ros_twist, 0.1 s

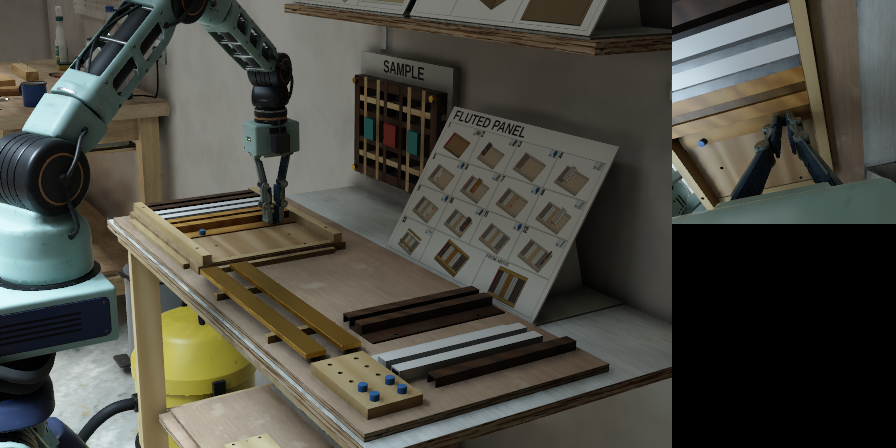R 531 302 912, 0 -1 -100, 100 0 0, 10. Base. Camera -220 -1288 1418, 47 83 -29, 87 -49 0

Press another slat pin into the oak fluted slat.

twist: {linear: {x: 0.000, y: 0.000, z: 0.000}, angular: {x: 0.00, y: 0.00, z: 0.00}}
gripper: {position: 0.000}
cmd_vel: {linear: {x: 0.000, y: 0.000}, angular: {z: 0.00}}
